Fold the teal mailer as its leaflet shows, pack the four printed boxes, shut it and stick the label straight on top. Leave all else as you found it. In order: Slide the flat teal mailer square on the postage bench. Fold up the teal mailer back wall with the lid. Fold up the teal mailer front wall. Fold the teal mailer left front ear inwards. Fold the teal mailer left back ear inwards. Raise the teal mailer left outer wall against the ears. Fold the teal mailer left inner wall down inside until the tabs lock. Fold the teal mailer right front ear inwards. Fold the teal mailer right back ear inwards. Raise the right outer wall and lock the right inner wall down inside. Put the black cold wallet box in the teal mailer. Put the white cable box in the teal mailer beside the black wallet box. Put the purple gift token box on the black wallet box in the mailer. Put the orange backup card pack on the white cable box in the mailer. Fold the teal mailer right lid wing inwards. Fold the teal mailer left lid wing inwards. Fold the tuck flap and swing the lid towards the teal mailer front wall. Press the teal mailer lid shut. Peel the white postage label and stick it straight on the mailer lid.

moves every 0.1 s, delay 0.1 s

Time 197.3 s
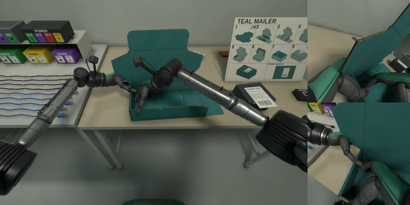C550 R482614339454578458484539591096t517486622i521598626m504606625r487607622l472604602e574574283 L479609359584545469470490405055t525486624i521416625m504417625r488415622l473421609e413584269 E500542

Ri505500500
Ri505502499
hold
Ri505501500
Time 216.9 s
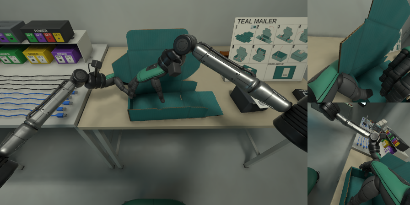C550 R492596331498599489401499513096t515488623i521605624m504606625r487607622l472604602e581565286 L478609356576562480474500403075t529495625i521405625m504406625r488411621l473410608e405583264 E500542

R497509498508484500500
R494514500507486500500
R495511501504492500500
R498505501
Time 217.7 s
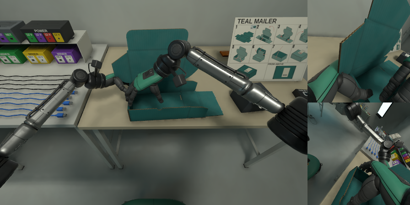C550 R491601331499600500400499491096t515488623i521605624m504606625r487607622l472604602e579566286 L478609356576562480474500403075t529495625i521405625m504406625r488411621l473410608e405583264 E500542

R496505499
R498506501500501500500
R499506501
R500506500
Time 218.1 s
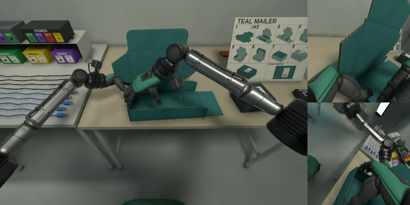C550 R490603330499600500400499494096t515488623i521605624m504606625r487607622l472604602e579567285 L478609356576562480474500403075t529495625i522405625m504406625r488411621l473410608e405583264 E500542

R500506500
R500507501
R500509501
R501510501
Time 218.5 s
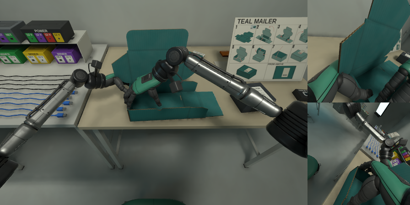C550 R489605331498600500400498494096t515488623i521606624m504608624r487607622l472604602e579568285 L478609356576562480474500403075t529495625i521405625m504406625r488411621l473410608e405583264 E500542

R501510501
Ri500499501
Rm499497502
Rm499496502
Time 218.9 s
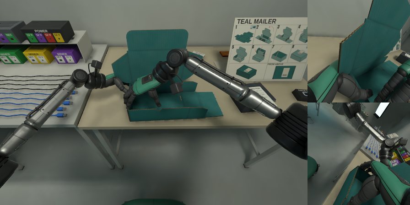C550 R489605331496600500400497493096t515488623i521608623m505608624r487607622l472604602e579569285 L478609356576562479474500403075t529495625i521405625m504406625r488411621l473410608e405583264 E500542

Ri500497501
hold
Ri501497501m499495502
R502511501i501496501
R502514501
Ri500496501m499495503
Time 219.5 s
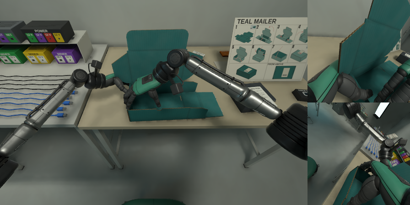C550 R489605331495600501400495493096t515488623i521607623m505608624r487607622l472604602e579569285 L478609356576562479474500404075t529495625i521405625m504406625r488411621l473410608e405583264 E500542

Ri500495502m498495503
Ri500493502
Ri500492503m498494503
Ri500491502
Ri500490502
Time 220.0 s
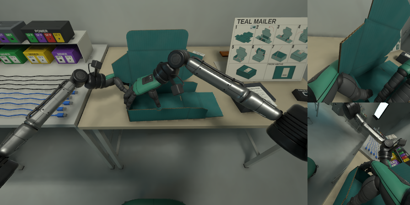C550 R489605331494600501400494493096t515488623i521606624m504607625r487607622l472604602e579570284 L478609356576562479474500404075t529495625i521405625m504406625r488411621l473410608e405583264 E500542

R503514502i500490502
R503517502i500490503m498495502
R503519502i499488503
hold
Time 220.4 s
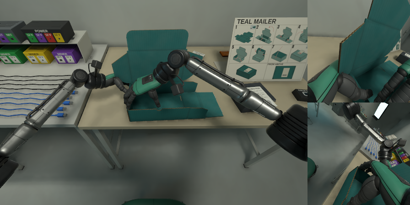C550 R488605331493600501400493493096t515488623i521604625m505606626r487607622l472604602e579570284 L478609356576562479474500404075t529495625i521405625m504406625r488411621l473410608e405583264 E500542

R504519502
R504519502
hold
Rm498497501
hold
R504519502i500488503
R504521502m497498502
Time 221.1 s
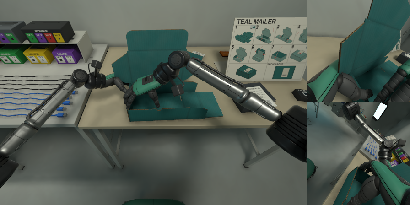C550 R488606331492600501401493493096t515488623i521604625m504605625r487607622l472604602e579570284 L478609356576562479474500404075t529495625i521405625m504406625r488411621l473410608e405583264 E500542

R504524502
hold
R504523502498501491500
hold
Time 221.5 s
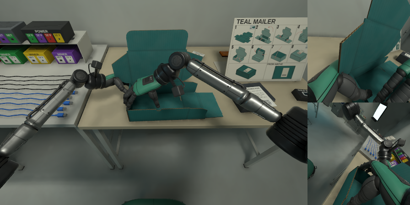C550 R488606331491600501401491493096t515488623i521604625m504607624r487607622l472604602e579571284 L478610356576562480474500403075t527495625i521405625m504406625r488411621l473410608e405583265 E500542

hold
hold
hold
Rm497494504
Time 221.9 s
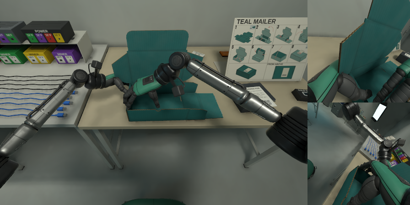C550 R488606331491600501401491493096t515488623i521604625m504608624r487607622l472604602e579571284 L478610356576562479474500404075t526495625i521405625m504406625r488411621l473410608e405583264 E500542

hold
Rm497493504
L499508501500501501500
R503519501m497491503 L499507502496501499500
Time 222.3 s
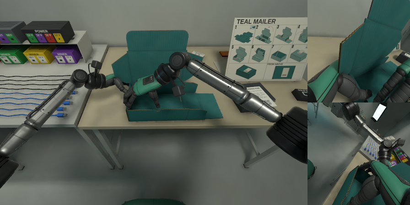C550 R488606331491600501401491493096t515488623i521603625m504609625r487607622l472604602e579571284 L478610356576562479473500404075t526495625i521405625m504406625r488411621l473410608e405583265 E500542

R503517501 L499506503492501497500
R503515502m498490503 L498505503490500497500
R503513502 L497504503490500497500
R503511501m498489503 L497503504490500497500
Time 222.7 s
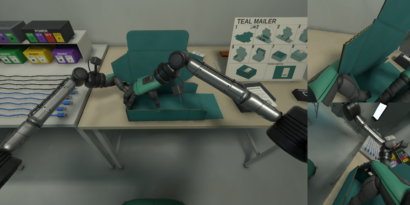C550 R488605331493600500400493493096t515488623i521601625m504609625r487607622l472604602e579570284 L478609356579555472474488404076t521497625i521405625m504406625r488409621l473410608e407582266 E500542

R503510501 L497502505490500497500
R504508501i501491502m499489503 L497501505490500497500r500501500
R504508501m499489502 L498500505490500497500
L498500505490499497500t497501500r500497500l499495498
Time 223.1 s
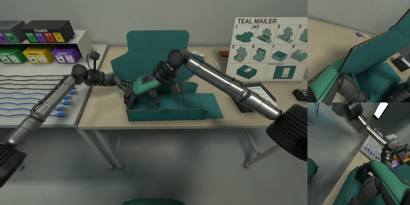C550 R489605330495600500400495494096t515488623i521597627m503608626r487607622l472604602e579569284 L477609357582546465474476407077t517498625i521406625m504406625r488409621l473410608e409581270 E500542

R503509501i500498500 L498499505490499496500t498500500r499501500l500499500
Ri500510498m500489502 L498499505491499496500r499501500l500501501
Ri500512497m500488502 L496499506491498496500r500501500
Ri500509498 L493499506490497495500r500501500
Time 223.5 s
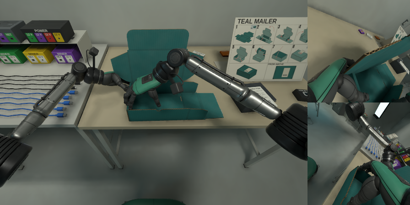C550 R489605330496600500400496493096t515488623i521599626m503609625r487607622l472604602e579569284 L476608359585536462474465410078t515499625i521406625m504406625r487408621l473409609e412580273 E500542

Ri500508497 L485500505492497496500
Ri500506498m500486502 L472500504496499498500t500501500r500497500l500495498
R502505501i500506498 L462501500
R503495501i500503499 L461501491
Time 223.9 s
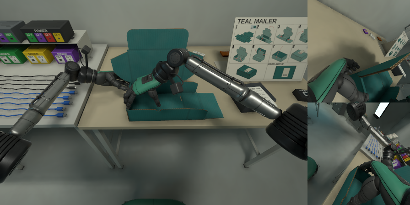C550 R489605330496600500400496494096t515488623i521607624m503607625r487607622l472604602e579569284 L466607360587530461475459412078t515499625i521406625m504406625r487406621l473406607e410578273 E500542

R503492500i500499500m500486502 L473501490t500501500
Ri500498501m500492501
Rm501507499
Rm501511498 L501500499
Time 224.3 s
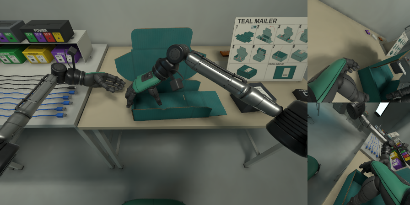C550 R490603330499600499400499494096t515488623i521607624m504596627r487607622l472604602e579568285 L459607357587530461475459412079t515500625i521406625m504406625r487406621l473405607e406578270 E500542

Rm500510498
Rm500505499
R500499500 L499499499
R500496500500500501500 L497499497501499500500
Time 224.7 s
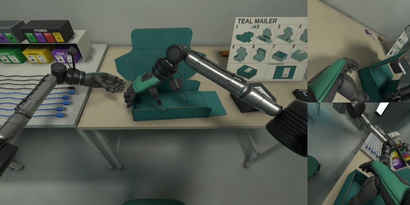C550 R490603330500600499400500494096t515488623i521606624m504606625r487607622l472604602e579567285 L459607357587530461475459412079t515500625i521406625m504406625r487406621l473405607e406578270 E500542

R501493500500500502500 L492500493502499501500
R509486495 L480500487
R517480491 L472500483
R514485494 L479499487
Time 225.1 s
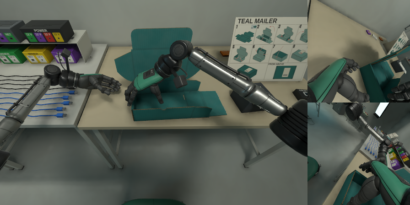C550 R493597328498600500400498494096t515488623i521606624m504606625r487607622l472604602e583566284 L451607352587531462476460411079t515500625i521406625m504406625r487406621l473405607e401578264 E500542

R505495497500499500500
R501500500 L499501500
R500501501500500500500 L500501501
hold
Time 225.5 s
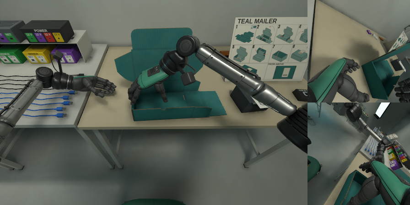C550 R495596328498600500400498493096t515488623i521606624m504606625r487607622l472604602e584566283 L449607351587531462476460411079t515500625i521406625m504406625r487406621l473405607e400578263 E500542

hold
L500499499
L500499498
hold
